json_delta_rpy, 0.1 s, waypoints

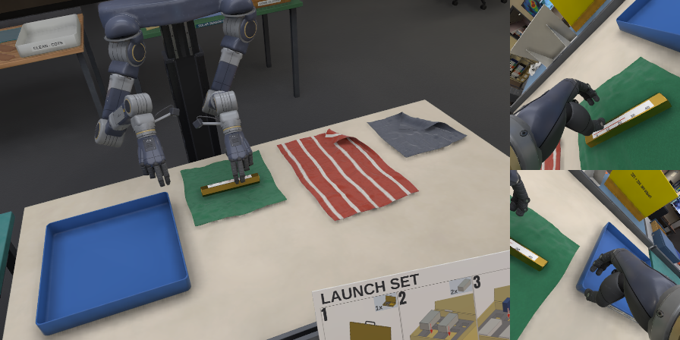R 509 -207 112, -1 0 -100, 100 -1 -1, 38, tips 15 21 124, 24 73 125, 6 74 125, -10 40 66, -21 39 59. L 550 20 71, 8 0 -100, -99 7 -8, 36, tips 15 -23 124, 23 -74 125, 6 -74 125, -10 -40 65, -21 -39 59. Base. Camera 1630 -188 916, -77 19 -60, 31 94 -10

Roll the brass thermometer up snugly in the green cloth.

{"right": {"position": {"x": 32.9, "y": 28.6, "z": -13.6}, "rotation": {"roll": -0.1, "pitch": -0.5, "yaw": -1.5}, "thumb": {"thumb_x": 0.1, "thumb_y": -0.3, "thumb_z": 0.0}, "index": {"index_x": 0.0, "index_y": 0.1, "index_z": 0.0}, "middle": {"middle_x": 0.0, "middle_y": 0.1, "middle_z": 0.0}, "ring": {"ring_x": -0.1, "ring_y": 0.1, "ring_z": 0.2}, "little": {"little_x": 0.3, "little_y": -0.1, "little_z": -0.1}}, "left": {"position": {"x": 21.7, "y": 21.2, "z": -1.9}, "rotation": {"roll": -0.3, "pitch": -1.9, "yaw": 1.7}, "grip": 0.38, "thumb": {"thumb_x": 0.1, "thumb_y": 2.6, "thumb_z": -0.1}, "index": {"index_x": 0.0, "index_y": 1.1, "index_z": 0.0}, "middle": {"middle_x": 0.0, "middle_y": 0.0, "middle_z": 0.9}, "ring": {"ring_x": -0.1, "ring_y": -0.3, "ring_z": -0.5}, "little": {"little_x": 0.7, "little_y": 0.4, "little_z": 0.1}}, "base": {"forward": 0.4, "left": 0.5, "turn_left": 0.0}}
